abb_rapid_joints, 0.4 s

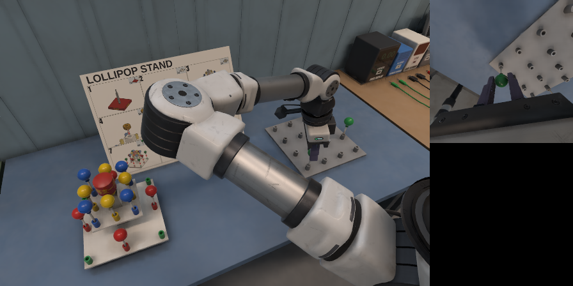R joints -27 106 97 126 74 68 -140, 534 -251 84, -12 -12 -98, 72 -70 0, 27. Torso joints 614. Base. Camera 299 259 636, 56 -42 -72, -61 -79 -2
MoveAbsJ [-27.3,105.8,96.6,125.7,74.0,67.9,-140.1], vmax, fine, tool0;
g_MoveTo 27.3;
Set_torso [613.6];
Set_base [0.0,0.0,0.0];

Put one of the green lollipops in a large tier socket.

MoveAbsJ [-28.0,106.9,94.5,125.8,71.9,69.0,-139.7], vmax, fine, tool0;
g_MoveTo 23.4;
Set_base [-0.1,0.0,0.0];
